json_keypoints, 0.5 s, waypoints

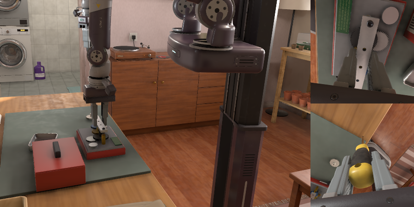R 462 -321 1124, 0 1 -100, -57 -82 -1, 32. L 402 135 936, 0 0 -100, 96 27 0, 22. Base. Camera 352 1134 1331, -13 -94 -31, -99 12 4
{"right": {"points": [462.0, -321.7, 1243.7, 477.2, -299.2, 1123.9, 447.2, -342.2, 1123.5]}, "left": {"points": [401.8, 134.7, 1055.9, 422.3, 140.2, 936.0, 382.2, 129.1, 935.9]}, "base": [0.0, 0.0, 0.000]}

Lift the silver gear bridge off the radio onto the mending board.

{"right": {"points": [461.8, -321.5, 1244.1, 467.7, -312.3, 1124.2, 456.2, -328.7, 1124.1]}, "left": {"points": [429.7, 91.9, 1073.0, 448.0, 96.7, 953.1, 412.4, 86.9, 952.9]}}
